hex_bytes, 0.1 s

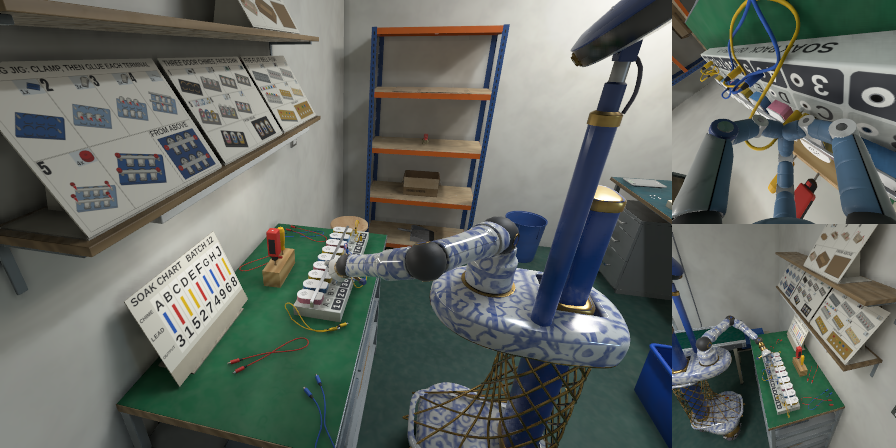R 1 755 1151, -14 59 79, -86 32 -39, 0, tips 0 -9 134, 6 3 131, -6 6 135. Base. Camera 837, 0 43 90, 100 0 0

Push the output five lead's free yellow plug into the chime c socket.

80880A80680C7F2800FFF800800800800800800800800800800800800
